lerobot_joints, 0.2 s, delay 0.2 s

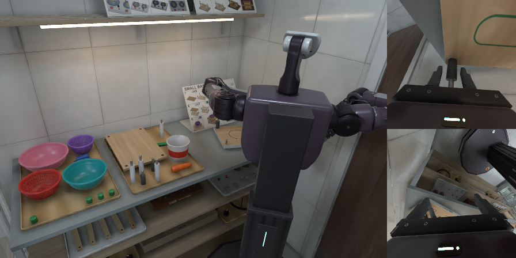R joints 4 102 -5 138 -58 20 63, 342 -230 163, 8 42 -91, -98 17 0, 110. L joints 85 24 -104 92 -38 -4 87, 526 -73 61, 21 -54 -82, 93 38 -1, 44. Torso joints 722. Base. Camera -912 124 823, 86 20 -48, 24 -97 2
{"right_j1.pos": 4.2, "right_j2.pos": 102.5, "right_j3.pos": -4.8, "right_j4.pos": 137.6, "right_j5.pos": -58.0, "right_j6.pos": 20.3, "right_j7.pos": 62.9, "right_grip.pos": 100, "left_j1.pos": 85.4, "left_j2.pos": 24.2, "left_j3.pos": -104.4, "left_j4.pos": 92.0, "left_j5.pos": -38.4, "left_j6.pos": -3.5, "left_j7.pos": 87.2, "left_grip.pos": 40, "t1.pos": 722.3, "forward.pos": 0.0, "left.pos": 0.0, "turn_left.pos": 0.0}

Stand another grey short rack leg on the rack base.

{"right_j1.pos": 4.3, "right_j2.pos": 102.5, "right_j3.pos": -4.5, "right_j4.pos": 137.7, "right_j5.pos": -58.1, "right_j6.pos": 20.5, "right_j7.pos": 63.1, "right_grip.pos": 100, "left_j1.pos": 91.8, "left_j2.pos": 28.7, "left_j3.pos": -102.8, "left_j4.pos": 98.8, "left_j5.pos": -42.6, "left_j6.pos": -0.3, "left_j7.pos": 90.5, "left_grip.pos": 40, "t1.pos": 720.8, "forward.pos": 0.0, "left.pos": 0.0, "turn_left.pos": 0.0}
